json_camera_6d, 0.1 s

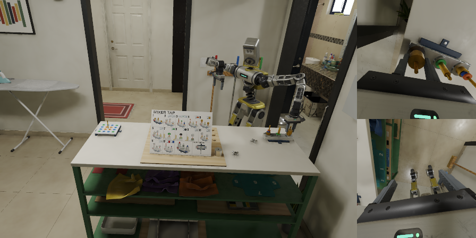R 365 -301 2142, -3 90 44, -42 -41 81, 110. L 862 89 1790, -3 90 44, -99 2 -11, 40. Base. Camera 927, 3 -90 -44
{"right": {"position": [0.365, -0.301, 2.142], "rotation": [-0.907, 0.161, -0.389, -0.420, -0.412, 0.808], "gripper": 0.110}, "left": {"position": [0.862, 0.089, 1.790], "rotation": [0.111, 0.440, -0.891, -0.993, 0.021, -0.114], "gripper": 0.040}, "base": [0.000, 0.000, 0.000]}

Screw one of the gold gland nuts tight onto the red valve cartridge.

{"right": {"position": [0.365, -0.301, 2.142], "rotation": [-0.907, 0.161, -0.390, -0.420, -0.412, 0.808], "gripper": 0.110}, "left": {"position": [0.863, 0.088, 1.790], "rotation": [-0.352, 0.402, -0.845, -0.936, -0.182, 0.303], "gripper": 0.032}, "base": [0.000, 0.000, 0.000]}
